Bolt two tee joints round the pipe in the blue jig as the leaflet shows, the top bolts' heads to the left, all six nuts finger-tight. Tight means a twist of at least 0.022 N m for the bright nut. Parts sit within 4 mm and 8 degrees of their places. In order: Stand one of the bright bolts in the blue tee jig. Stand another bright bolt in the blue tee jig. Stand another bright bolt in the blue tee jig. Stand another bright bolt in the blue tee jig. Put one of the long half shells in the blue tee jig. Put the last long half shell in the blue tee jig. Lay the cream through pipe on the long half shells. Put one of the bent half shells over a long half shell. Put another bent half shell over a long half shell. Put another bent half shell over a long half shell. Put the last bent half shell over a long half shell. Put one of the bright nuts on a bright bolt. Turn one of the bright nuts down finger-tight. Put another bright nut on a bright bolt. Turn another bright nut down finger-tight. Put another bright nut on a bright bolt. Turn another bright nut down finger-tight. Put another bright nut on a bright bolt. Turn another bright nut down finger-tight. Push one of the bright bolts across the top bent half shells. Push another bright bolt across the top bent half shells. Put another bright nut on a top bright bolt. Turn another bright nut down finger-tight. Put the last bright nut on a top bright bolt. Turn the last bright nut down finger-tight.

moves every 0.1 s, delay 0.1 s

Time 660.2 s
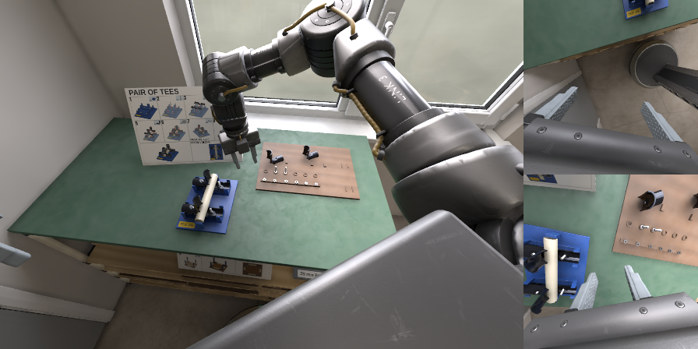C550 R494629368514599498596487525047e534533353 L397585286500600500582500442110e365501234

R555510537505539503500
R555510537505539503500e551510506
R554510536504538503500e547510503
R555510536504539503500e544512501
R555510537503539503500e542513499
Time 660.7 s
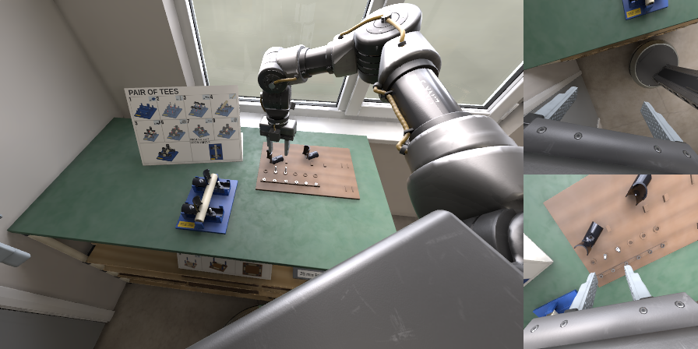C550 R518633385508600499593492465047e560538358 L397585286500600500582500442110e365501234

R554510537503538503500
R551510535502536503500
R543511529502531503500
R535513523501526503500
R522515514501516502500
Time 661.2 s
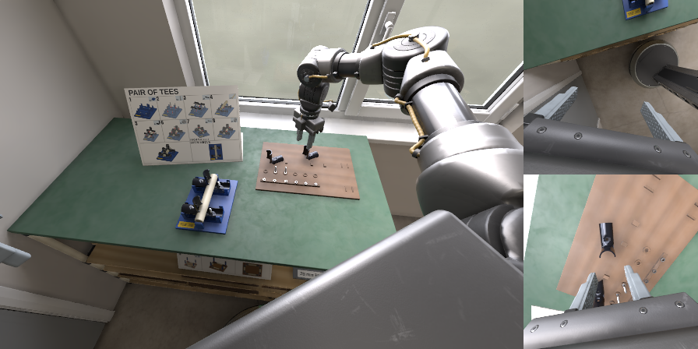C550 R546639403501600499550499414047e577546357 L397585286500600500582500442110e365501234

R511515508501509500500
R503509503
hold
R500500500
hold
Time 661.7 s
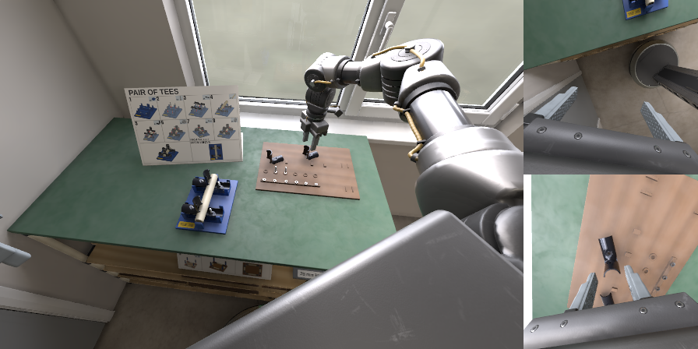C550 R551644406501600500539500408047e578551357 L397585286500600500582500442110e365501234

hold
R500509500
R500518499500499501500
R500522499
R500518500500499500500
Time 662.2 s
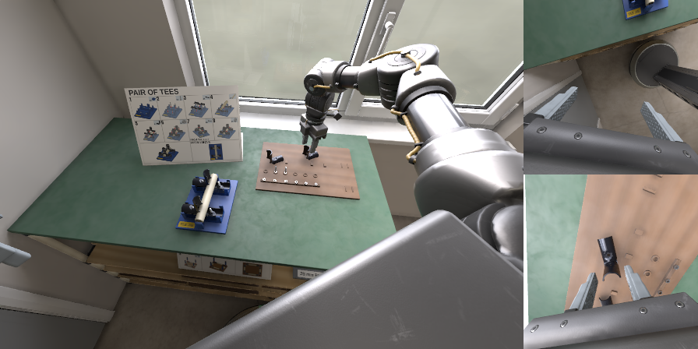C550 R551649406500600500540500408047e578553357 L397585286500600500582500442110e365501234

R500512500
R500506500500500500475
hold
R499501500
hold
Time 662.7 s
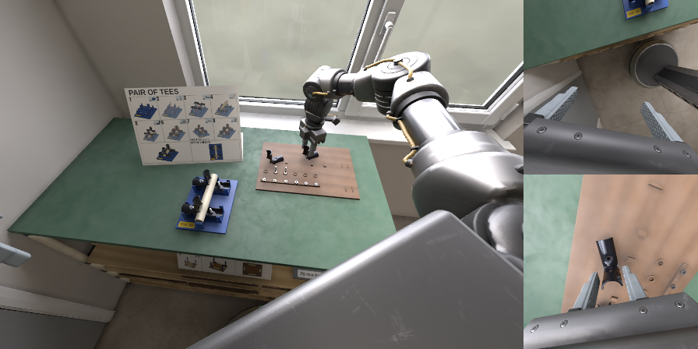C550 R551653406500600500541500409033e577557357 L397585286500600500582500442110e365501234

hold
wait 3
R497487497500501500500
R491473492500503500500
R477467481500506500500
R463471469500507500500
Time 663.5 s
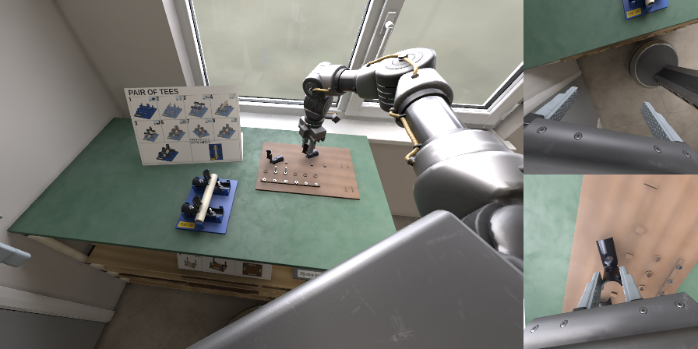C550 R550650405500600500540500408032e578553357 L397585286500600500582500442110e365501234

R452478462500508500500
R449485460499509500500e486485502
R448491459499509500500e478486503
R448494457499509500500e474493504
R448495457499508500500e467491503
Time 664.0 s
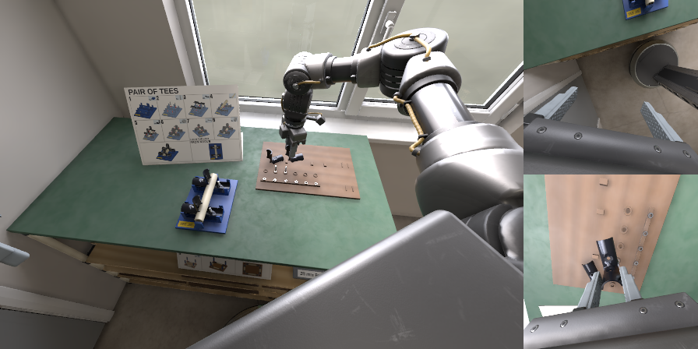C550 R529638390500600501527501404032e574546357 L397584286500600500582500442110e365501234

R448495457499509500500e461490502
R448495458500509500500e460495501
R446493458500509501500e456493499
R448496458500508500500e450490496
R448495458499508500500e450493494
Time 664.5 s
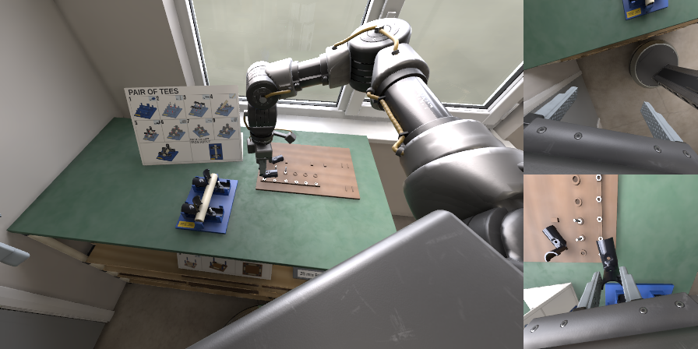C550 R500636366500600500510500401032e556543358 L397585286500600500582500442110e365501234

R448495458499509500500e451498492
R449495458500509501500e451498489
R450496460500509500500e447494484
R451497462500508500500e448493481
R456502470500507500500e455501482
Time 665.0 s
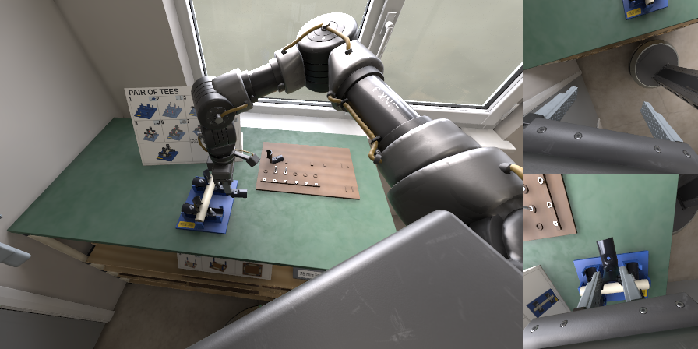C550 R475634346500600500495500400032e530540353 L397585286500600500582500442110e365501234

R464508480500505501500e465509485
R475512491e476510489
R484513498e485510493
R492509501
R496505500
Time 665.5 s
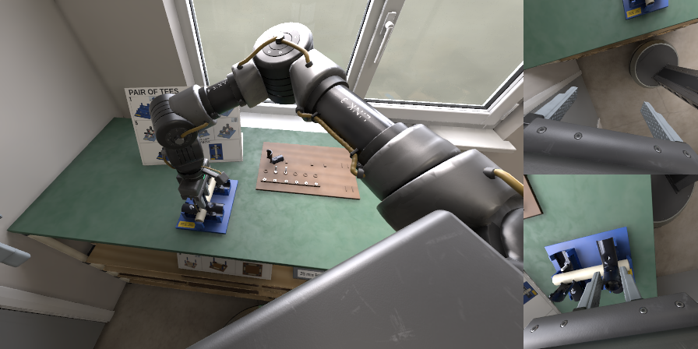C550 R458637337500600500488500401032e513543346 L397585286500600500582500442110e365501234

hold
R500500500
hold
hold
hold
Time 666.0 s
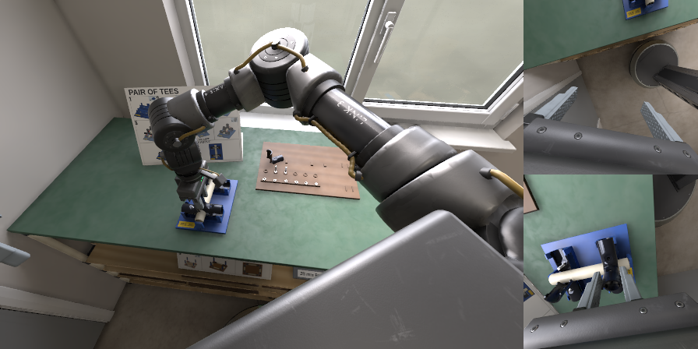C550 R457639337499600500488500401032e512544346 L397585286500600500582500442110e365501234

R499502500
R498505500501500499500
R498506500
R499505500
R500504500
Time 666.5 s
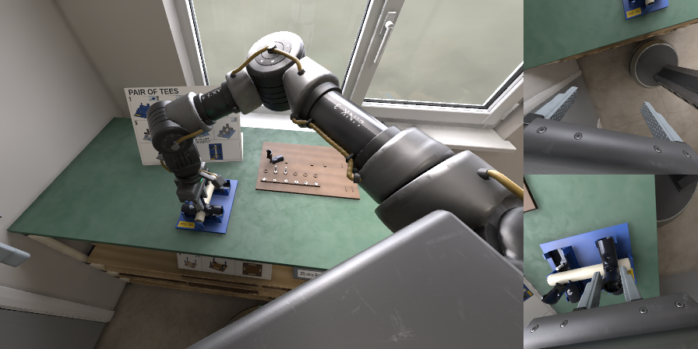C550 R456641337500600501488501401032e511545345 L397585286500600500582500442110e365501234

R500504500
R500503500
R500505500
hold
R500506501
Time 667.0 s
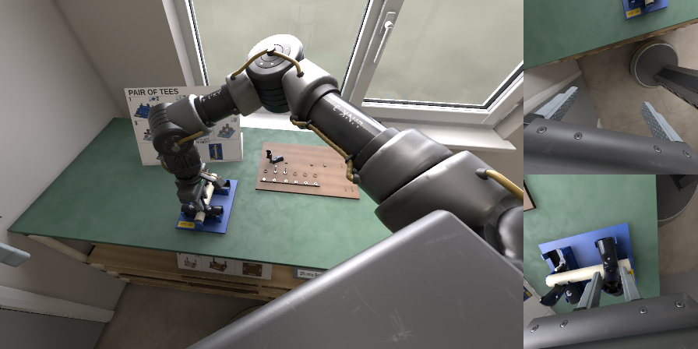C550 R456642338500600501488501401032e510546346 L397585286500600500582500442110e365501234

hold
hold
hold
R500503500
R500499500
R499496500
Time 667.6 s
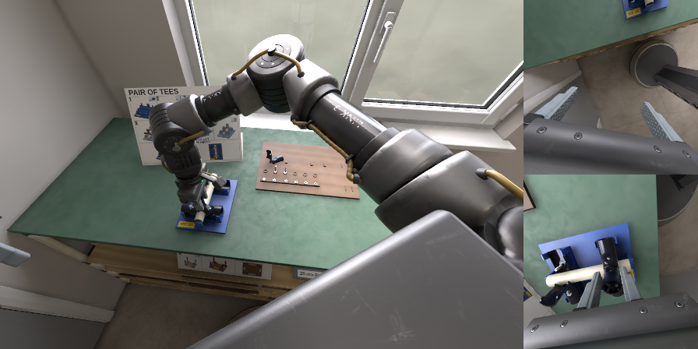C550 R456642338500600501488501401032e511546346 L397585286500600500582500442110e365501235

R500493500
hold
hold
R500499500
hold
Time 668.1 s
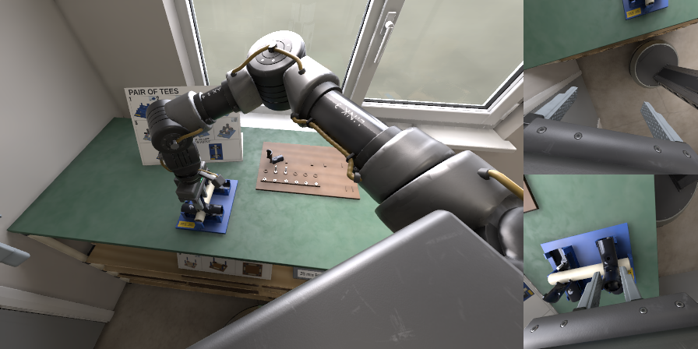C550 R456640337500600501488501401032e511545346 L397585286500600500582500442110e365501234

hold
hold
R500500500
R500502500
R500504500
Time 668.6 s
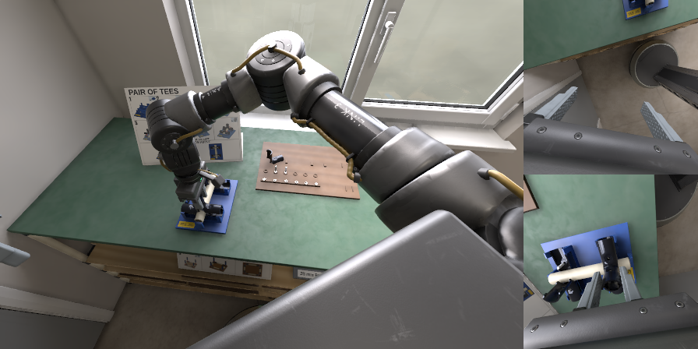C550 R456640337500600501488501401032e511545345 L397585286500600500582500442110e365501234

R500504499
R500504500
R500504500
R501504500
R501505500
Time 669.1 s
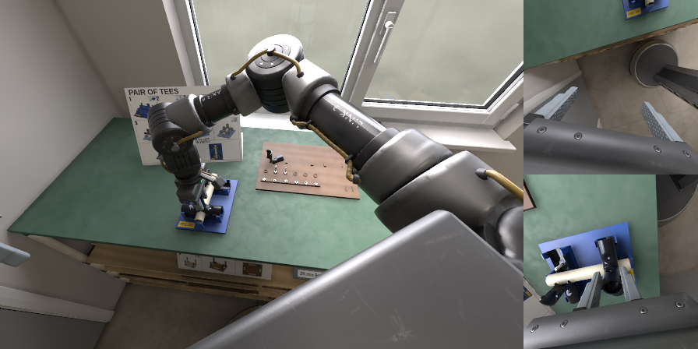C550 R456641337500600501488501401032e510546346 L397585286500600500582500442110e365501234

R500505500499500500500
R499506500
hold
R500502500
hold
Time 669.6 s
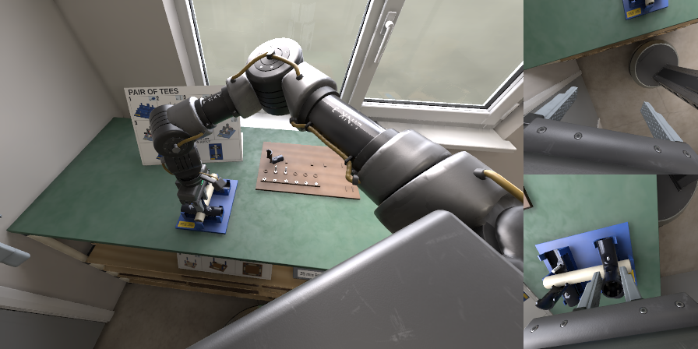C550 R456643337500600500488500401032e511547345 L397585286500600500582500442110e365501234

hold
hold
R500500500500500500516
hold
hold
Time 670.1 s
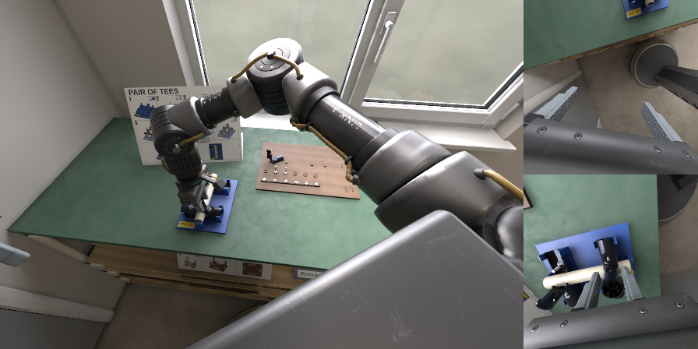C550 R456643337500600500488500401043e511548346 L397585286500600500582500442110e365501234

hold
R500491500
R500477501500499500500
R506467507500497500500
R516468517500494500500e519472507
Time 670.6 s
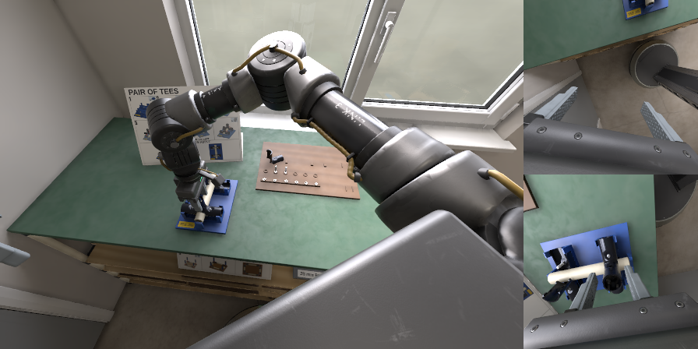C550 R456638337500600500489500401048e511545346 L397585286500600500582500442110e365501234

R528477530500492500500
R538488542500490500500
R544499549500489500500
R545505552500488500500
R545508552500488499500e536498511
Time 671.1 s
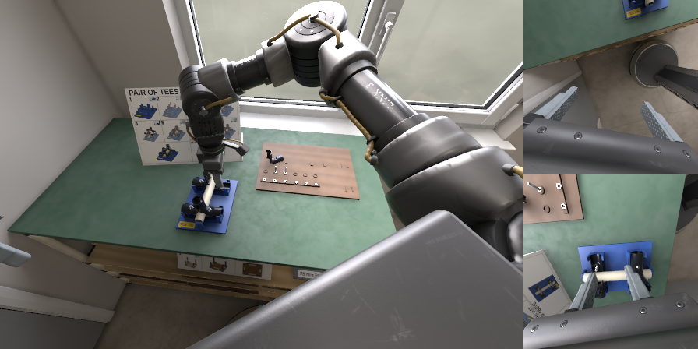C550 R470630353499600500503500400048e527536352 L397585286500600500582500442110e365502234

R544509550500489499500
R544509550500489500500
R544510549500488500500
R545511550500488500500
R543510549500489500500
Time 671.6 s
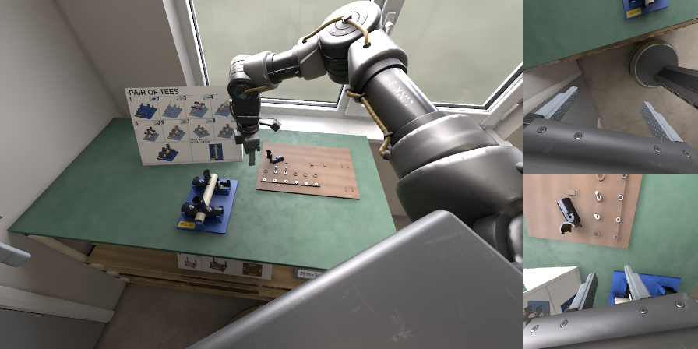C550 R493635378500600500523500403048e544538357 L397585286500600500582500442110e365501234

R539511544501490500500e515515504
R532512536501491500500e513521504
R523515525501494500500
R514516515501496500500
R505513507
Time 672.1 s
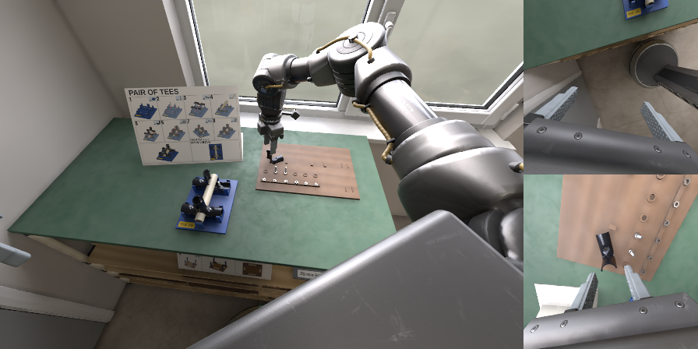C550 R511642399500600500539500408048e551545358 L397585286500600500582500442110e365501234

hold
hold
hold
R500500500
R500502500
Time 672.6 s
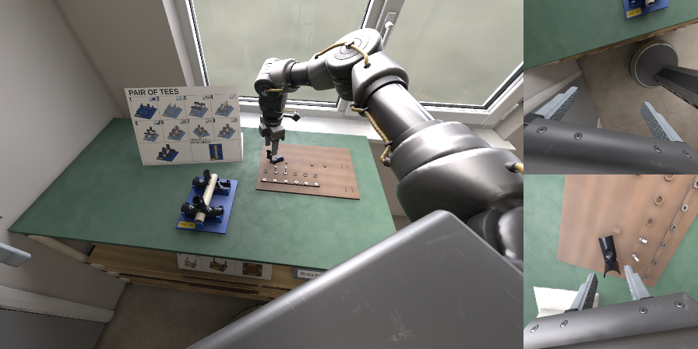C550 R512644400500600500540500408048e551548358 L397585286500600500582500442110e365501234

R500509500
R500517500
R500521499
R500519499e498519501
R501513500500501500500
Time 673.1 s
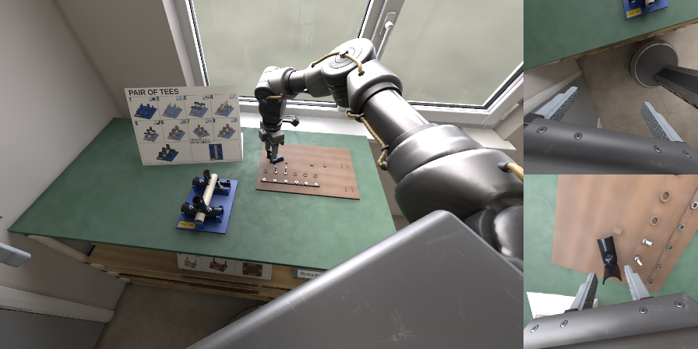C550 R512651400500600500540500408048e549552358 L397585286500600500582500442110e365502234

R501507500500501500475
hold
hold
hold
hold
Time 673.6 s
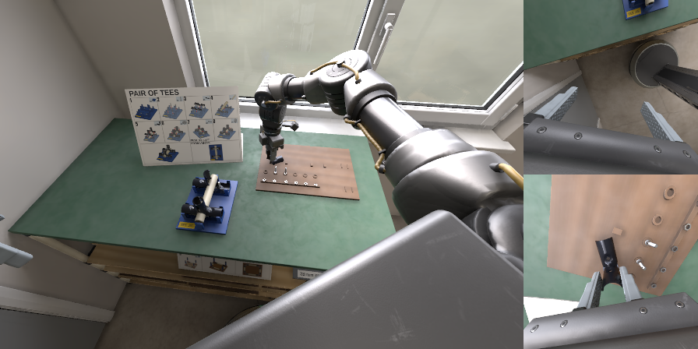C550 R512654400500600500540500408032e549557358 L397586286500600500582500442110e365502234

hold
R497485498500502500500
R491471493500506500500
R477464482500510501500
R463468469499513501500
R453476462499515501500
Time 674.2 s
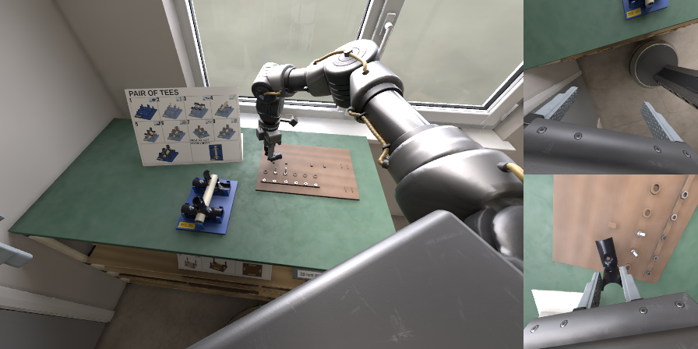C550 R508645397499600500532501405032e550551358 L397586286500600500582500442110e365502234

R448483459499515501500e476491496
R447488459499515501500e472492495
R447489459499515502500e465491492
R449491460499516502500e465493491
R451494462500515501500
